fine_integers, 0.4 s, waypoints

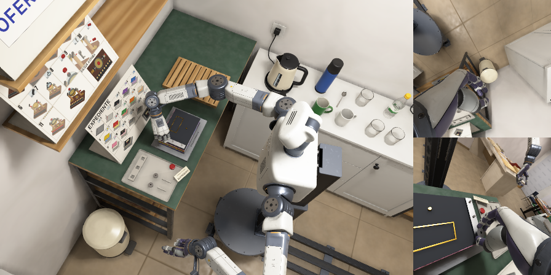R 604 -153 90, 0 4 -100, -58 81 3, 17, tips 15 32 124, 24 64 125, 6 64 125, -10 40 65, -21 40 58. L 463 403 159, 95 -3 -31, 31 1 95, 10, tips 15 -34 124, 24 -59 125, 7 -60 125, -10 -40 66, -21 -39 59. Camera 398 645 1703, -1 -46 -89, -98 -17 10
60425,-15326,9029,-9531,29832,572,1733,1485,3179,12378,2375,6388,12508,633,6437,12462,-954,4027,6455,-2144,3960,5814,46295,40292,15936,14344,14237,10138,990,1522,-3444,12437,2353,-5909,12511,664,-5959,12511,-1000,-4031,6562,-2122,-3892,5929

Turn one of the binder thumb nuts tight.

60310,-15283,8870,-3439,31058,520,169,1670,4804,11860,2270,5561,12278,633,5706,12222,-951,4022,6064,-2079,3957,5449,46271,40279,15958,14342,14234,10141,979,1520,-3446,12435,2352,-5891,12506,646,-6040,12521,-1011,-4025,6539,-2089,-3895,5936
